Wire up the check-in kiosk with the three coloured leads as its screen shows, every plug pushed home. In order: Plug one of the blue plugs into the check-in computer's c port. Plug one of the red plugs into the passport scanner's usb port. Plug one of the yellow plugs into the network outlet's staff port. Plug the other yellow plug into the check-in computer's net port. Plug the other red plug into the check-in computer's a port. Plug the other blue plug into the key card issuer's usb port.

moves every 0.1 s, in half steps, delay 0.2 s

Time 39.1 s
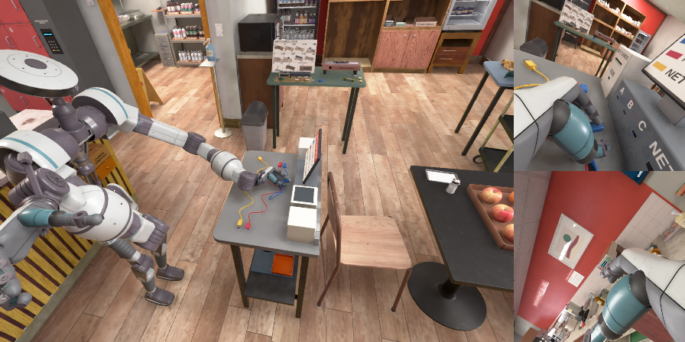C540 R413584307594498466466495406119t521486652i530630654m506630655e385691397 L525742515583556493492500400017t521468653i522415655m509446592e394706567

L500490510i500502500
L499496508i500503499
hold
L500500500
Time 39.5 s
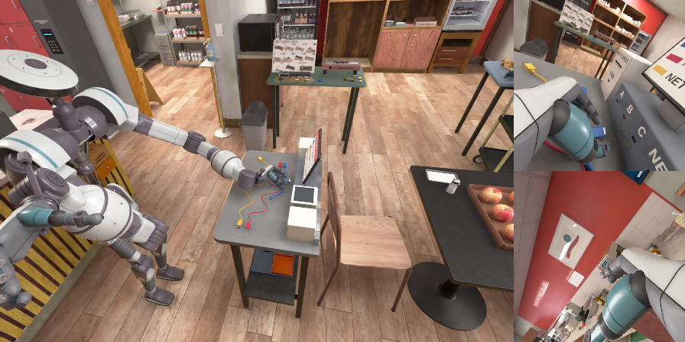C540 R413583307594497466466495406119t521486652i530630654m506630655e385691397 L525741517583556493492500400018t521468653i522414656m509446592e394705568

hold
hold
L501502496500492500500t500498500i500501500
L501504494500484500500
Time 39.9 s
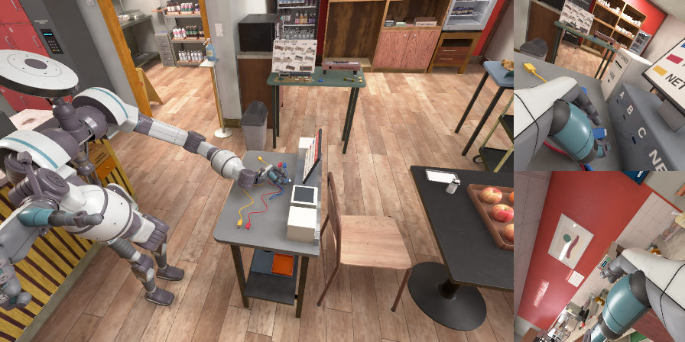C540 R413583307594498466466495406119t521486652i530630654m506630655e385691397 L525740517583556493492500400017t521468653i523416655m509446592e394705569

L501508496500484500500t501495499i501504499m500500499
L500510502500488500500t500499500i500501500m500500501
L499512508t500499500
L500510510t500495499i500504499m500500499
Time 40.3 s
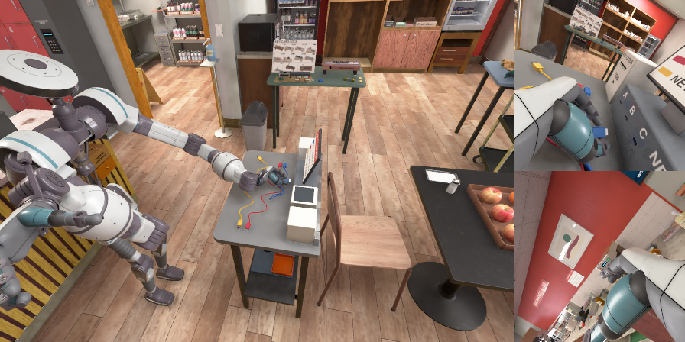C540 R413584307594498466466495406119t521486652i530630654m506630655e385691397 L525742517583556501501500400012t521465653i523418654m509446592e395706563

L500512512t500499500i500500501m499500500
L499512508t500499500i500501500e492508497
L499512504t501495499i501505499m500500498e489514492
L500510502t500502500i500501500m500500501e490516490
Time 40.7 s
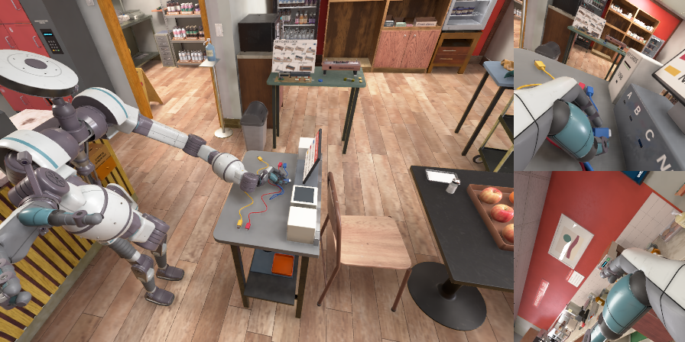C540 R412583307594497466466495406119t521486652i530630654m506630655e385691397 L525744519583556502502500400010t521463653i523419655m508446592e395707563

Le493512493
L500504500
L500504498
hold
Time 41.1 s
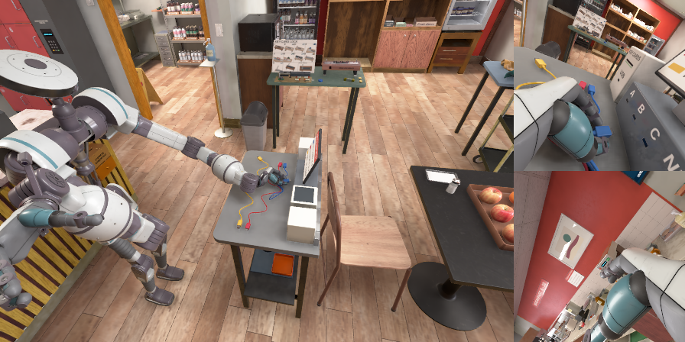C540 R413584307594498466466495406119t521486652i530630654m506630655e385691397 L525746519583556502502500400010t522464653i523420655m508446593e393709561

hold
hold
L502500500t498500501i500502500
L504500501t498497501i500505500
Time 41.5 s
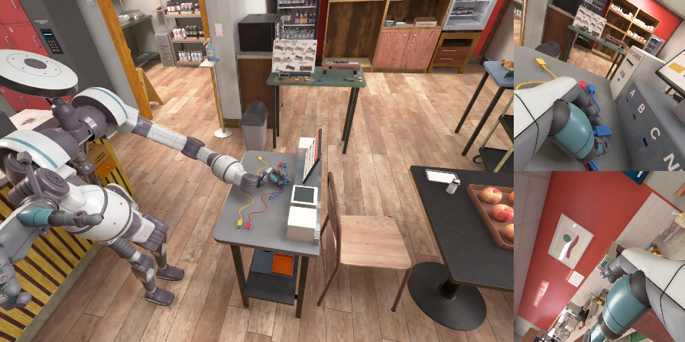C540 R412583307594498466466495406119t521486652i530630654m506630655e385691397 L525746519583556502502500400011t523464653i523420655m508446593e393710561

Li501505500
L504502501t499494500i501506500
Lt499493499i501506500
L502502500i500505499m500500499
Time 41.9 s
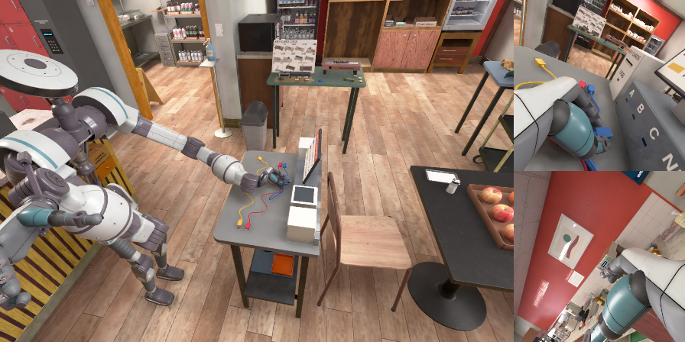C540 R412583307594497466466495406119t521486652i530630654m506630655e385691397 L525746519583556502502499400007t523462654i524423655m508446593e393710561

Lt499488497i501511497m500500497
Lt500482495i503517495m500501496
Li503517495m500500496
L500498500m500500496
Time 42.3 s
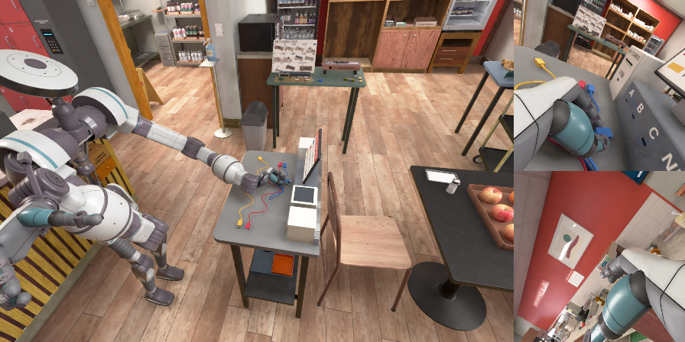C540 R412583307594498466466495406119t521486652i530630654m506630655e385691397 L525746519583556502502499400005t523461654i524425656m508446591e393710561

L500482500i502517494m500500496
L498464498500504500500t500484495i502515495m500500496
L494444489498510500500t500489497i501511497m501500496
L487442482498514500500t500490497i501509497m501500496e498486538
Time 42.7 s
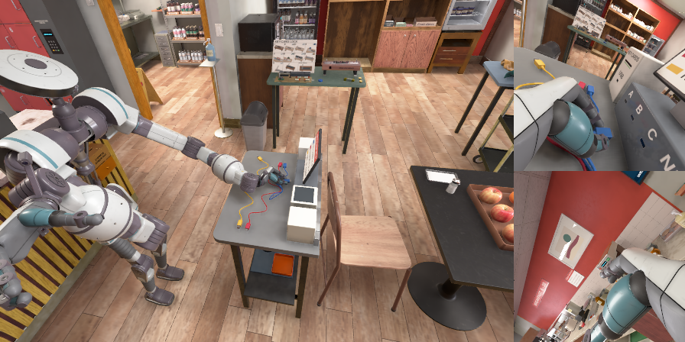C540 R413584307594498466466495406119t521486652i530630654m506630655e385691397 L525744519583556501502500400004t522460654i524426656m508446586e393709561

L484450477496518499500m500500496e495486540
L486466473496520499500i502510497e492492533
L496484475496516499500t501490498m500499497e495496517
L501502480498510500500
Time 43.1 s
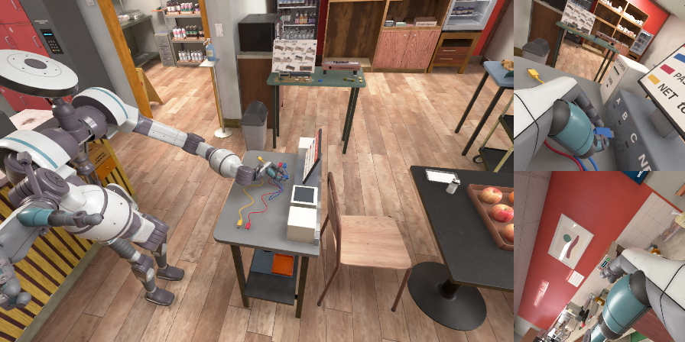C540 R412583307594497466466495406119t521486652i530630654m506630655e385691397 L522733514583555491491498400004t521460654i524425656m509446582e392707568

L504506489498506500500m500499499
hold
hold
hold
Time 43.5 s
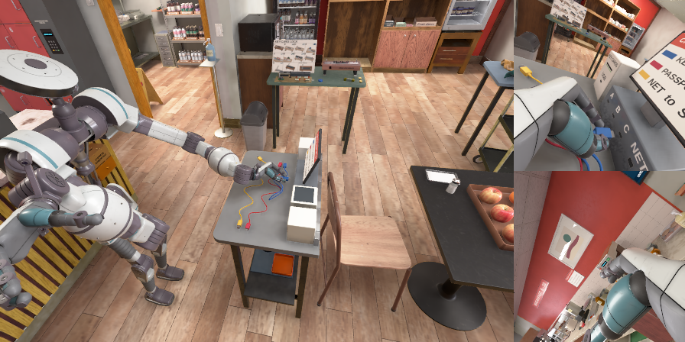C540 R413584307594498466466495406119t521486652i530630654m506630655e385691397 L522732510582555485484496401005t521460654i524425656m509445579e392707570

hold
L508502499498498502500
L517504497494496501500
L521502495494496501500
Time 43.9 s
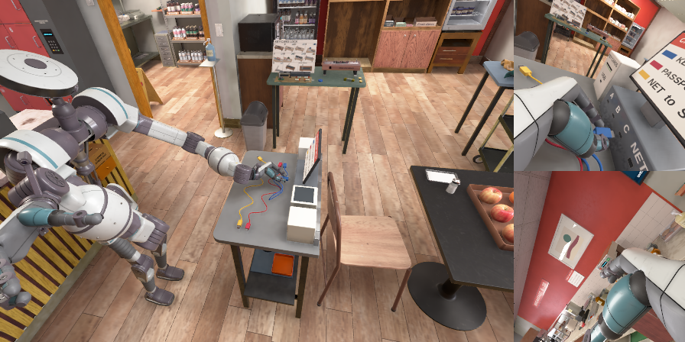C540 R412583307594497466466495406119t521486652i530630654m506630655e385691397 L522732511582555484484496401005t521460654i524425656m509445580e392707570

L519504497496496501500
L516502501
L512506502
L510506502
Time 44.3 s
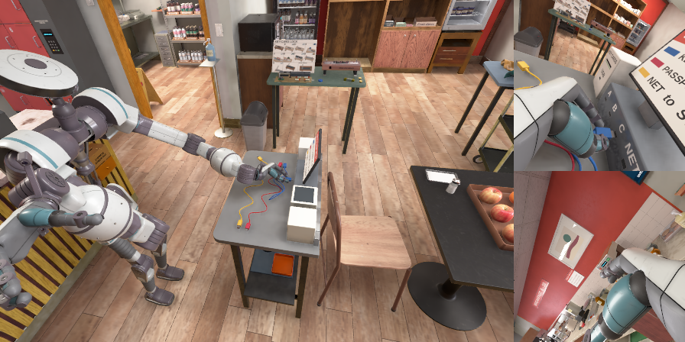C540 R413583307594498466466495406119t521486652i530630654m506630655e385691397 L527733510582555485487492401005t521460654i524425656m509445580e393707566

L508506501
L508504501
L506502499
hold
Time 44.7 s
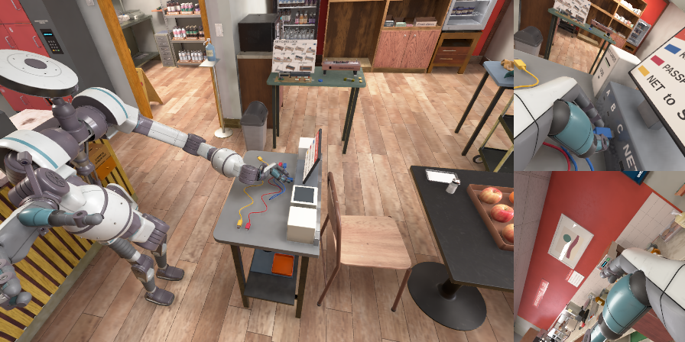C540 R413583307594498466466495406119t521486652i530630654m506630655e385691397 L529734511582555485487492401005t521460654i524425656m509445580e394706565

hold
hold
L504502499494498501500t501489497i501511497
L511502498488498502500t501488497i501512497
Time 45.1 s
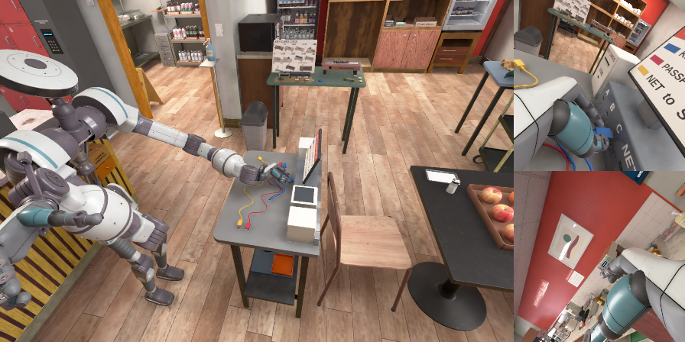C540 R413583307594497466466495406119t521486652i530630654m506630655e385691397 L529734510582555485487492401005t521460654i524425656m509445580e394706564

L513502496488498502500t502487496i502513496e507494493
L515502496489498502500t502485495i502516495m500499499e510494491
L514502498491496503500t502487497i502514496e508496489
L511504498491498503500t503485496i503516495
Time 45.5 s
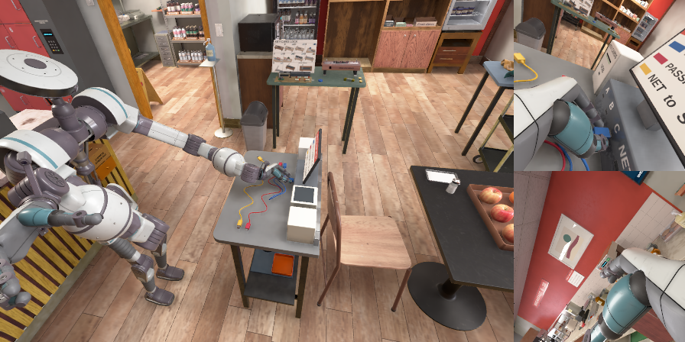C540 R412583307594497466466495406119t521486652i530630654m506630655e385691397 L531734510582555482489485402004t520459654i524425656m509445579e395706563

L509500497t504483495i503517494
Lt504481494i503519493
Lt505479494i503521493
Lt505477493i504523492
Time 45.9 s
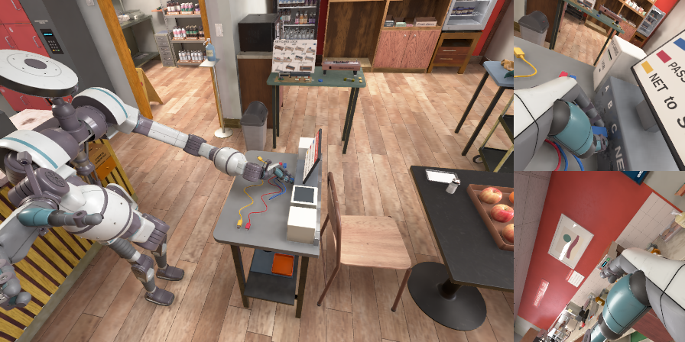C540 R412583307594497466466495406119t521486652i530630654m506630655e385691397 L533734510581555481490480402004t519459653i524425656m509444579e396706562

Li504523492
hold
Lt504484495i502518494
L502500500t501494499i500506499
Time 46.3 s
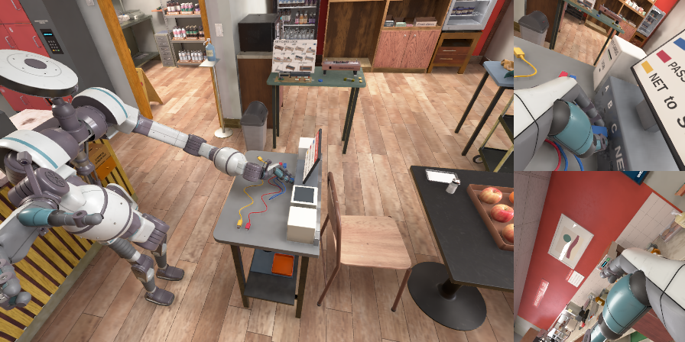C540 R412583307594497466466495406119t521486652i530630654m506630655e385691397 L533734510581555481490480402003t519458653i525425656m509444579e396706562

L500500500t500501500i500499500
L498500502
L493500503502500500500t500501500
L481502505511506498500i500500499
L470502507521514495500t500502500i500497500
L468504511527516496500t501505499i499495499m500501504
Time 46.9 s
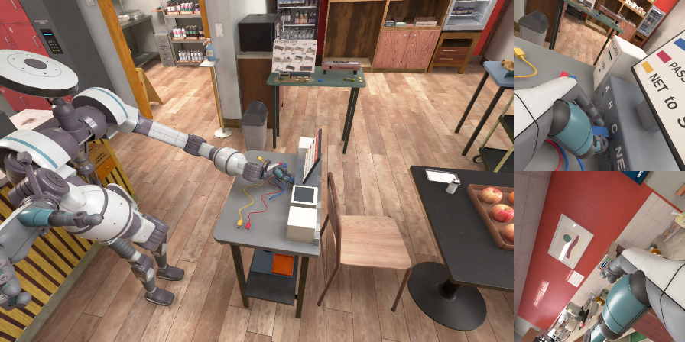C540 R413584307594498466466495406119t521486652i530630654m506630655e385691397 L532734510581555481490480402007t519461654i525423656m509444579e396706562

L472502508525516496500t502504499i499496499m500502508
L485500504515510496500t502502499i499499499m500502509e493494529
Li499501500m500501509e500494514
L500502500t501499500m500500506
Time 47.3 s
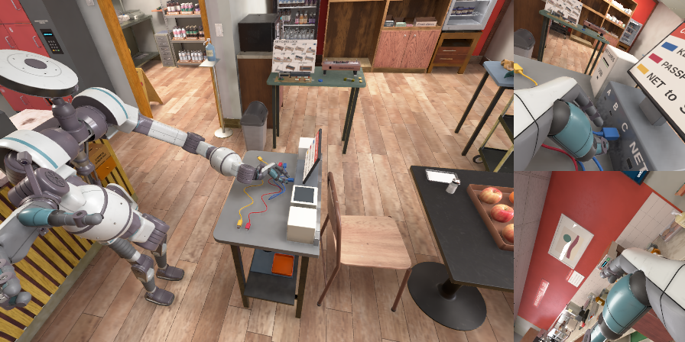C540 R412583307594497466466495406119t521486652i530630654m506630655e385691397 L526735512581556482480498402012t520464653i524419655m509445582e392706570

Lm500500503
Li500501500m500499502
hold
Li500502500
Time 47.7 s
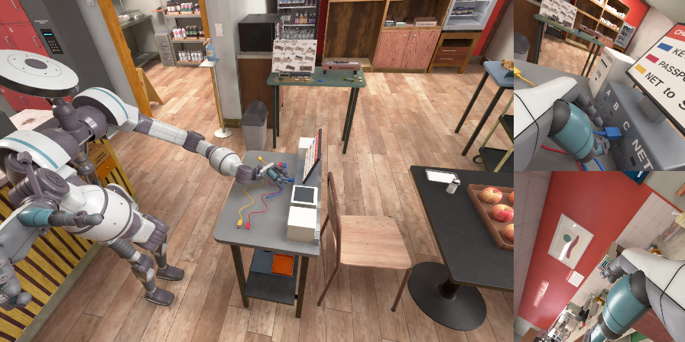C540 R413583307594498466466495406119t521486652i530630654m506630655e385691397 L525735512581556482478500402011t521464653i523420655m509446591e392706572

Lt500496500i500505500m500500501
hold
Li500505500
Lt500497500i501505500
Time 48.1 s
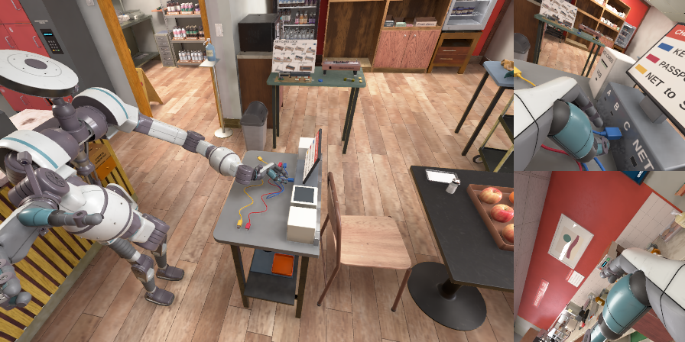C540 R413583307594497466466495406119t521486652i530630654m506630655e385691397 L525735512581556482478500402009t521463653i523422655m509445592e392706572

Lt500497500i501505500
Lt500497500i501506500
Lt500497500i500505500
Lt500497500i500506500
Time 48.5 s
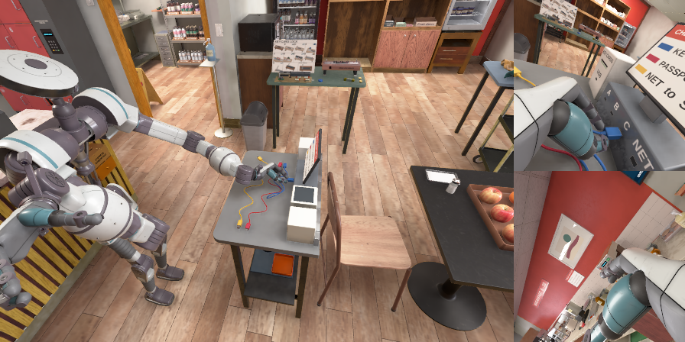C540 R413583307594497466466495406119t521486652i530630654m506630655e385691397 L525735512581556482478500402001t521459653i524428655m509446593e392706572

Lt500496500i501506499
Lt500496500i501507498
Lt500497499
L502500498t501490497i502512496m500500497
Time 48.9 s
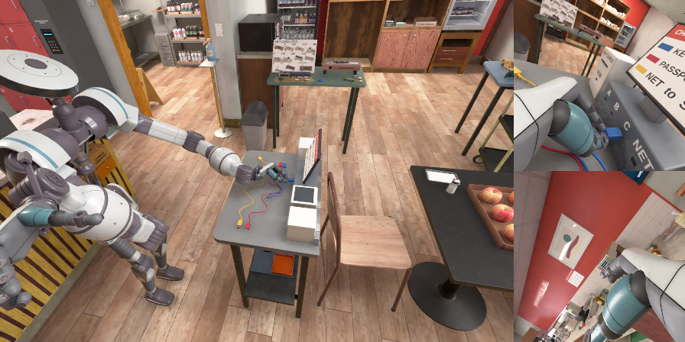C540 R413583307594497466466495406119t521486652i530630654m506630655e385691397 L525735512581556482478500402000t521456653i525433656m509446593e392706572

Lt501489496i502513496m500501496
Lt501490497i502511497
L506500499t501493498i501508498m500500496
L512502498m500500496
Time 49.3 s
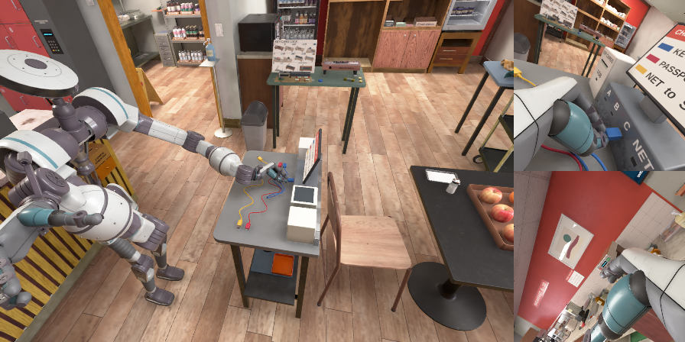C540 R413583307594497466466495406119t521486652i530630654m506630655e385691397 L525735512581556482478500402000t521455653i525435655m509446590e392706572

L519502495498502502500
L523502494496502501500m500499499
L526504492t501494499i501506498m500499500
L523512494496500501500t502493499i501507498
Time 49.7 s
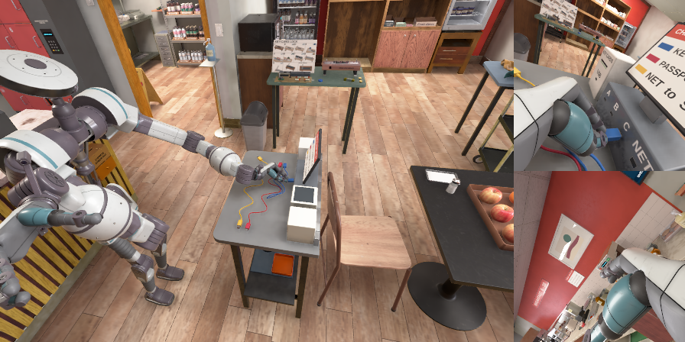C540 R412583307594497466466495406119t521486652i530630654m506630655e385691397 L526735512581556482478499402000t521453652i525438654m509446586e392706571

Lt503493499i501509497
Lt504493498i502510496m500500499
L521516495t505493498i502511496
Lt505492498i502513496m500500498
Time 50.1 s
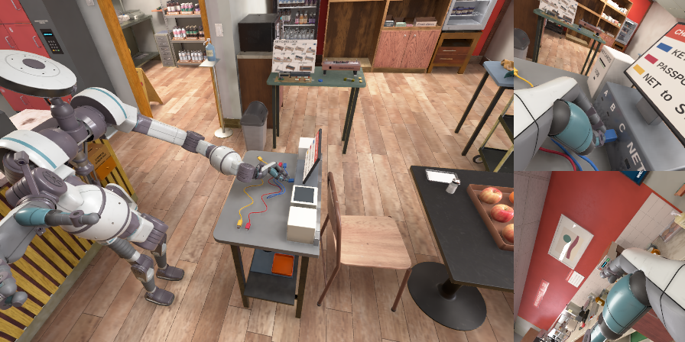C540 R411583307594497466466496406119t521486652i530630654m506630655e385691397 L527733511580556480478496403000t518450652i525437655m509445586e393705570

L519514497
L512508498t505498500i501506498m500500501
L506502499t504509501i498489501m500500506
L502500500t504517502i497480502m500500508
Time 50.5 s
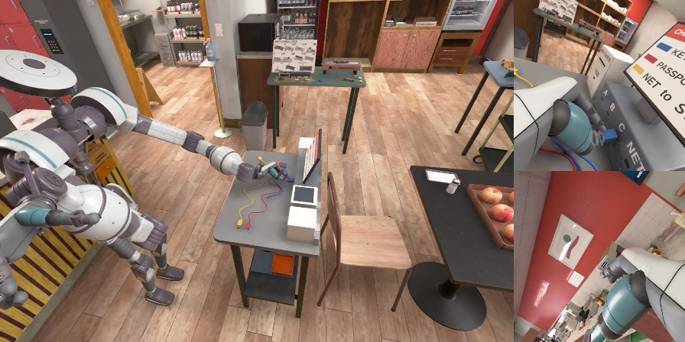C540 R411583307594497466466495406119t521486652i530630654m506630655e385691397 L527733511580556479478496403000t517450651i525437655m509445584e393705570

L498500500t504519502i498481501m500500507
Lt503518502i498481500
L498500500t501508500i500493498
Lt500501500i500498499
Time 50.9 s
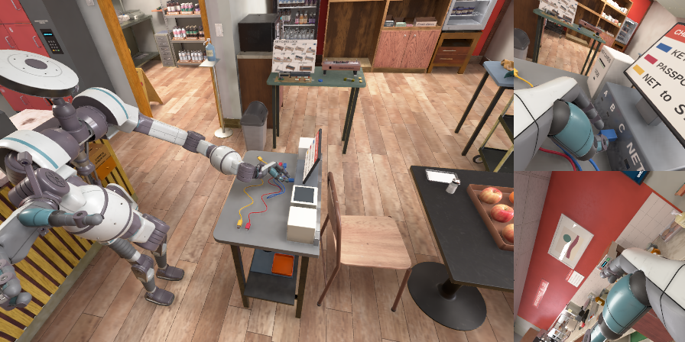C540 R413584307594498466466495406119t521486652i530630654m506630655e386691397 L527733511580556480478496403009t521463653i523422656m509446591e392706571

Lt499497500
hold
hold
L496508501504500499500t500496500i500503500
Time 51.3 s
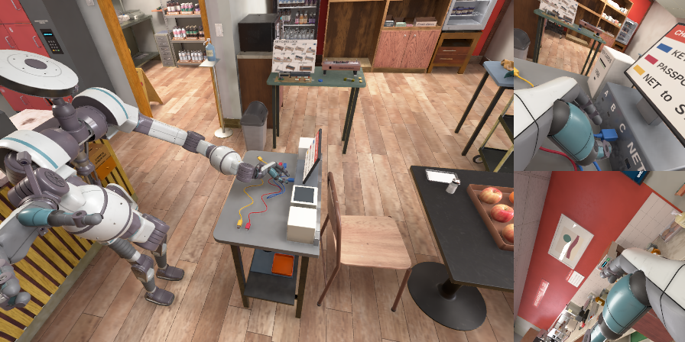C540 R412583307594497466466495406119t521486652i530630654m506630655e385691397 L527733511580556480478496403019t522470653i523415655m509446593e392706571

L490512500509500497500t500498500i500501500
Lt500493499i500506499m500500499
L496502499t500499500i500501500m499500500
Lt500498500i500501500
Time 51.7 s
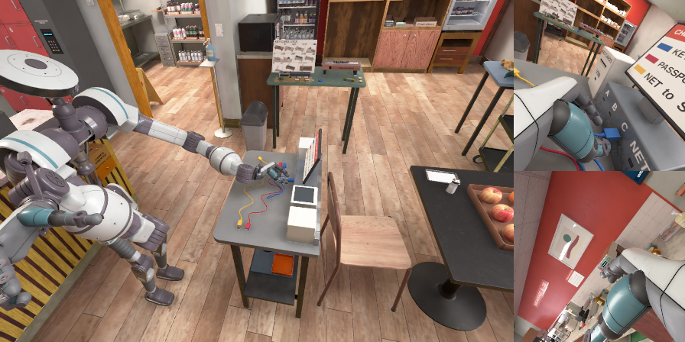C540 R413583307594498466466495406119t521486652i530630654m506630655e385691397 L526735512581556481478499402014t522466654i523417655m509446593e392706571

Lt500492498i501507498m500500498
Lt499500500i500501500m500500501
Lt500498500i500501500m501500500
Lt500495499i500504499m500500498
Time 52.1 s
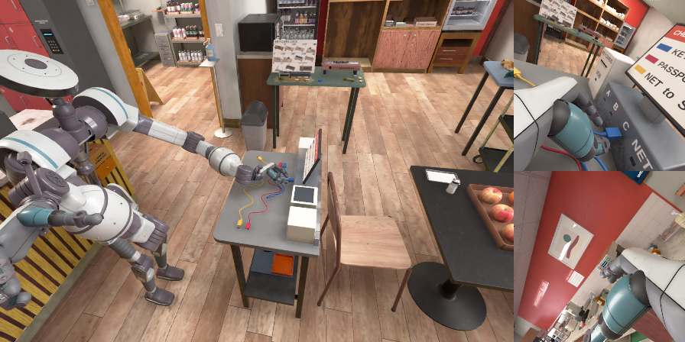C540 R413583307594497466466495406119t521486652i530630654m506630655e385691397 L525735512581556482478500402009t522462653i523420654m508446592e391706571

Lt500499501i500500501m500500501
Lt500497501i500501501m500500501
Lt500498501i500500501m500500502
Lt500495500i500504500
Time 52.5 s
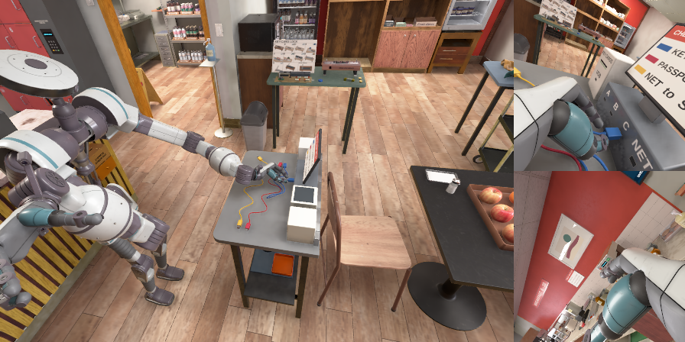C540 R413583307594497466466495406119t521486652i530630654m506630655e385691397 L525735512581556482478500402002t522458652i524424654m509446591e391706571

Lt500494500i500505500
Lt500495500
Lt500495500i501505500
Lt500495500i501505500
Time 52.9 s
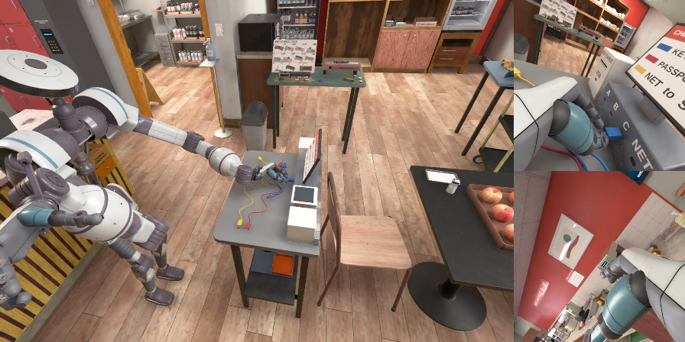C540 R413583307594497466466495406119t521486652i530630654m506630655e385691397 L525735512581556482478500402000t521455654i524426655m509446593e391706571

Lt500499500i501505500
Lt501493498i501506498m500500499
Lt501484495i502514495m500500496
Lt502477492i503521492
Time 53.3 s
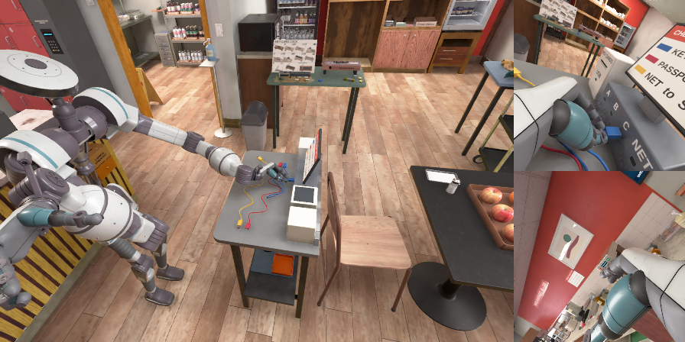C540 R413583307594497466466495406119t521486652i530630654m506630655e385691397 L525735512581556482478500402000t521451654i525429656m509446593e391706571

L504502499t502477492m500500496
L508502499498500502500t502479492m500500496
L512502498t502485495i502514495m500500496e509492495
L517502495t501492497i502510496m500500496
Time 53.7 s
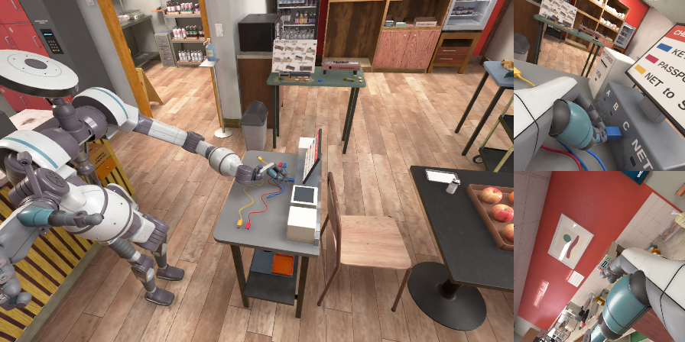C540 R413583307594497466466495406119t521486652i530630654m506630655e385691397 L525735512581556482478500402000t521448653i525432655m509445589e391706571

L521504495498502500500t501494498i502509497m500500497
L525508494496502501500t502493497i502510496
L528508493t502492497i502512496
L528506491498502500500
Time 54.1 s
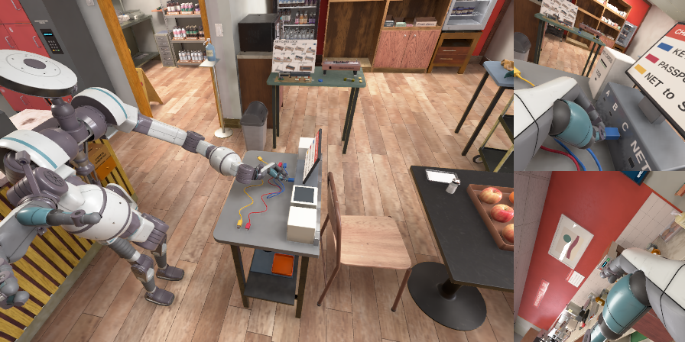C540 R412583307594497466466495406119t521486652i530630654m506630655e385691397 L526734512581556481479499402000t521445652i524431655m509445584e392706570

L528508489t502490497i502514496
L528512491t503489496i503515495m500500499
hold
L529514495t503487496i503517494
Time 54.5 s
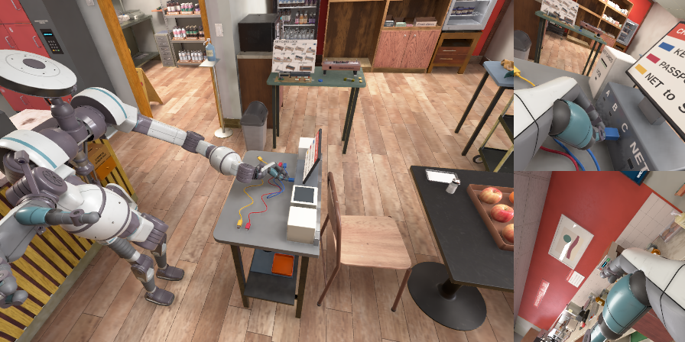C540 R411583307594497466466495406119t521486652i530630654m506630655e385691397 L526734512580556481479497402000t520445652i524431655m509445583e393706570

L529512495
L530510493t503485495i503518493m500499498
Lt503484494i503520492
L530510491
Lt504483493i504522491m500500498
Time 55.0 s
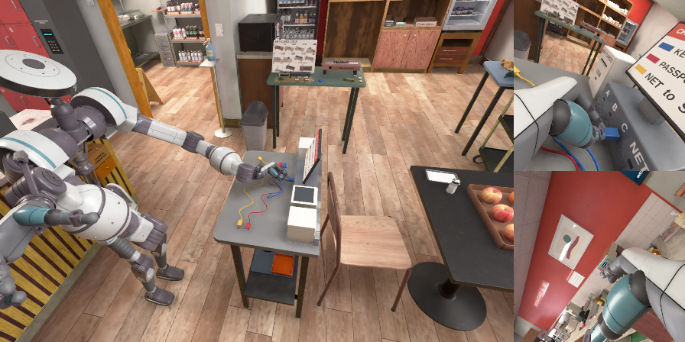C540 R411583307594497466466495406119t521486652i530630654m506630655e385691397 L526734512580556481479497402000t520444652i524431656m509445581e393706570

hold
hold
L528510491
L526512490
L526512488
hold
L526512488
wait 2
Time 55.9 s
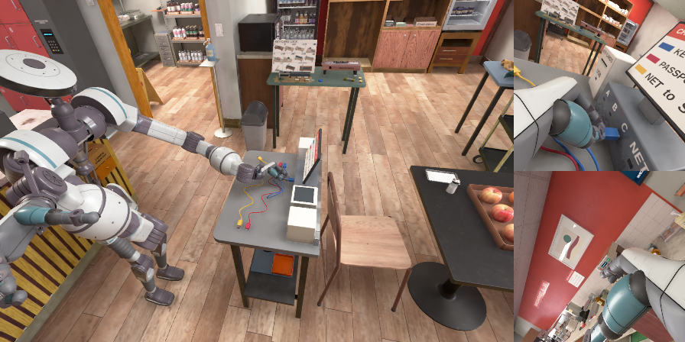C540 R411583307594497466466495406119t521486652i530630654m506630655e385691397 L526734512580556481479497402000t520444652i524431656m509445579e393706570

L520510491t503486494i503519492
L511506494t502500498i501506497m500501505
L505504497t502516501i499489500m500500507
L500500500498502500500i498486500m500501512
L498500498t501521502
L498500498t500515501i499490500m500500506
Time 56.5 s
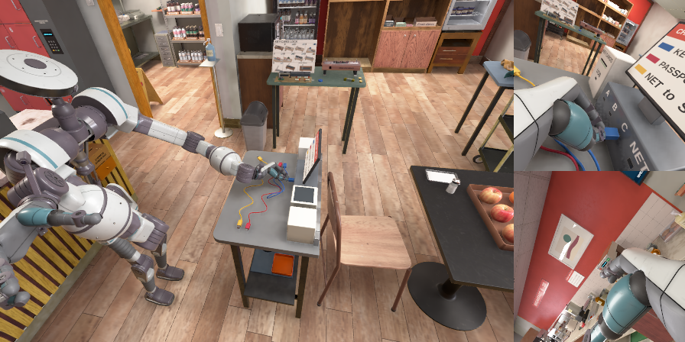C540 R412583307594497466466495406119t521486652i530630654m506630655e385691397 L526734512580556481479497402000t521446651i524430655m509445583e392706571

L498500498502500498500t500507500i500498499e504494503
L500500498504500499500i500501500
L508500499504500499500t500499500
L515502496504500501500
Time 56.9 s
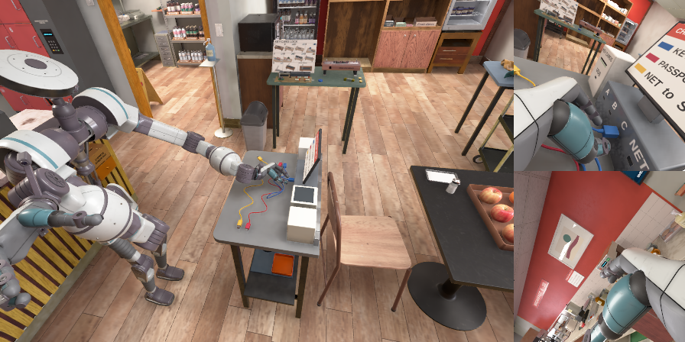C540 R412583307594497466466495406119t521486652i530630654m506630655e385691397 L526734511581556480478497402016t522467653i523416655m509445592e392706571

L519500497
L517500497
L511500498
hold
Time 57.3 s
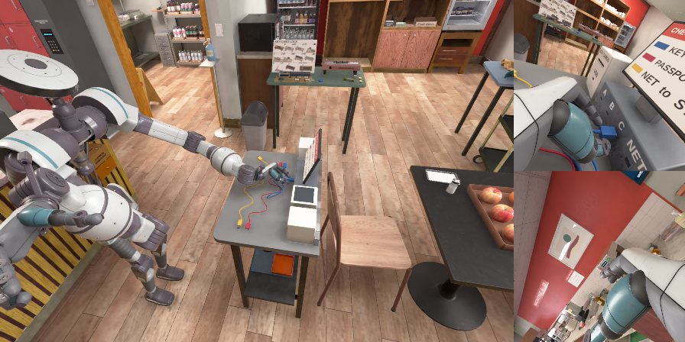C540 R413583307594498466466495406119t521486652i530630654m506630655e385691397 L528734511581556482478500402014t522466653i523418655m509445592e394705569

hold
hold
Lt500499500i501503500
Lt500495500i501507500
hold
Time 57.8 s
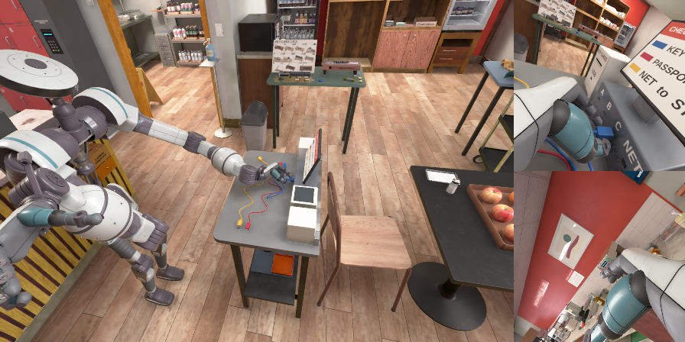C540 R413583307594497466466495406119t521486652i530630654m506630655e385691397 L530734511581556482478500402014t522466653i523418655m509445592e394705568

Lt499496500i500504500
Lt500496500i500500499
Lt500496500
Lt500496499i501507498
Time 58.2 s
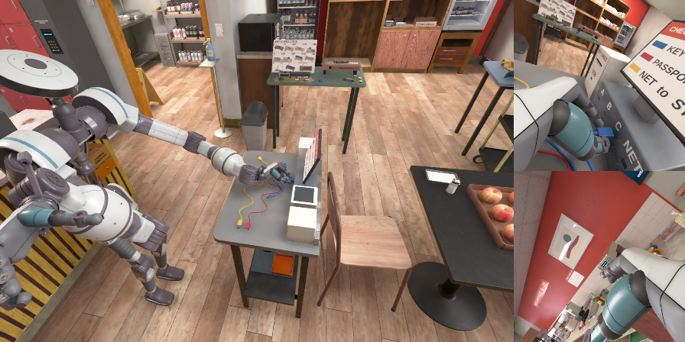C540 R413583307594497466466495406119t521486652i530630654m506630655e385691397 L530734511581556482478500402007t522462653i524423656m509445592e394705568

Lt501490497i502515497m500500497
Lt501483494i503522494m500501496
Lt502481494i504522493
Lm500500496
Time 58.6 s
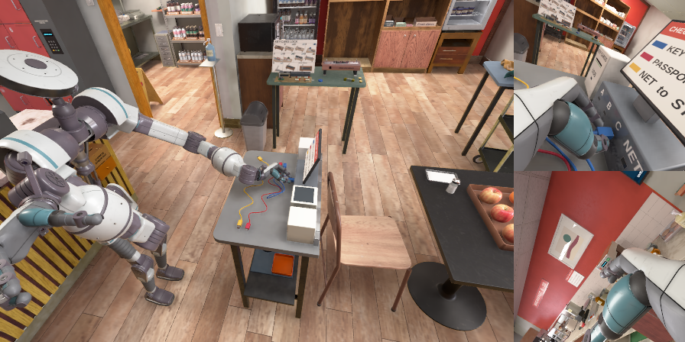C540 R413583307594498466466495406119t521486652i530630654m506630655e385691397 L530734511581556482478500402005t522460653i524424655m509445592e394705568

Li504521493m500500496
Lt501480494m500500496
Lm500500496
hold
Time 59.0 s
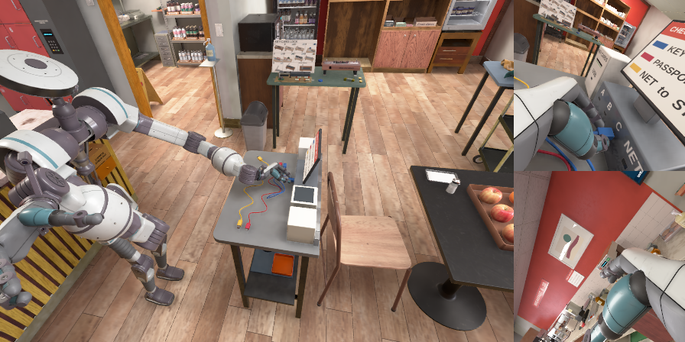C540 R413583307594498466466495406119t521486652i530630654m506630655e385691397 L530734511581556482479500402004t522460653i525426655m509446587e394705568

Li502522492m500500496
hold
L505502497496500499500m500499497
L509502497494500501500
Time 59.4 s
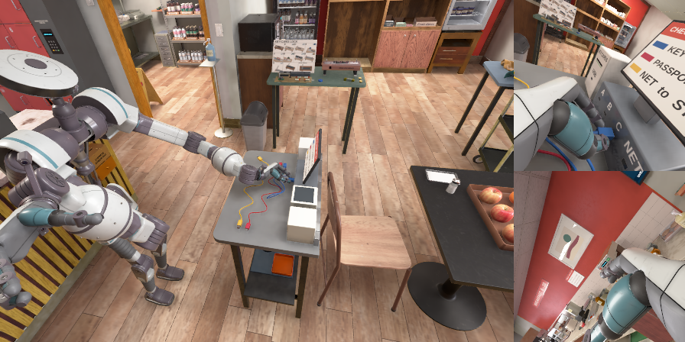C540 R413583307594497466466495406119t521486652i530630654m506630655e385691397 L530734511581556482479500402004t522460653i524426655m509446582e394705568

hold
L507502497498500500500
hold
hold
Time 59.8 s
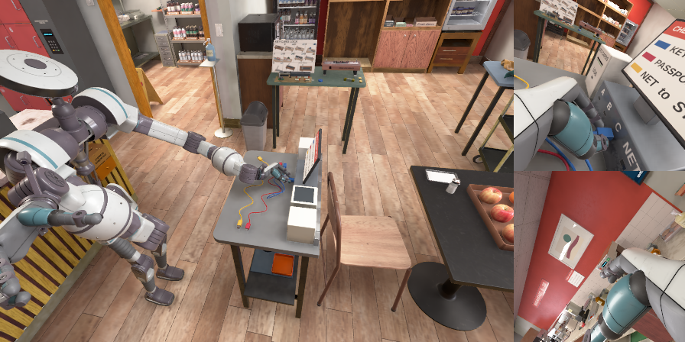C540 R412583307594497466466495406119t521486652i530630654m506630655e385691397 L530734511581556481479497402004t521459653i524426655m509445579e394705568

hold
L511502494502500500500
L517502493504500501500
L520500491504500499500
